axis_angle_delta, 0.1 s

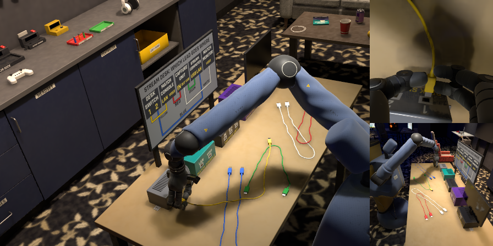R 587 370 833, 2 0 -100, -42 91 -1, 8, tips 0 -17 158, 15 12 159, -15 14 160. Base. Camera -437 959 2022, 69 -44 -57, -61 -78 -13

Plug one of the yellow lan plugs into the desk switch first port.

position: 0.5 0.0 0.0; rotation: -0.47 -0.86 0.19 0.1; gripper: 0.0; thumb: 0.0 1.4 -0.9; index: 0.0 -1.0 -0.5; middle: 0.0 -1.4 -0.7
